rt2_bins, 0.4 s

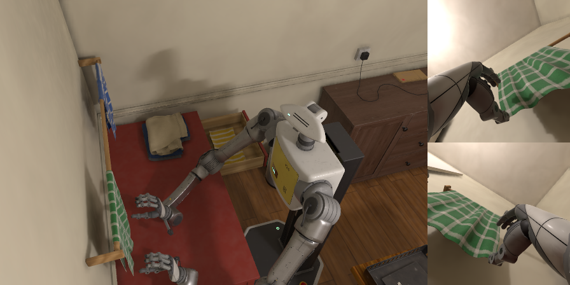R 746 -61 1062, 93 11 36, -36 -4 93, 75, tips 11 6 134, 25 96 135, 7 97 135, -12 97 132. L 743 183 1065, 93 -9 35, 35 -3 -93, 75, tips 11 -5 134, 25 -97 135, 7 -96 135, -12 -97 132. Base. Camera 644 762 2328, -19 -65 -74, -96 27 0

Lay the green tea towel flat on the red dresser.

0 131 128 127 128 128 128 72 128 128 128 128 128 128 128 128 128 128 128 128 132 128 128 128 127 128 69 128 128 128 128 128 128 128 128 128 128 128 128 128 128 128
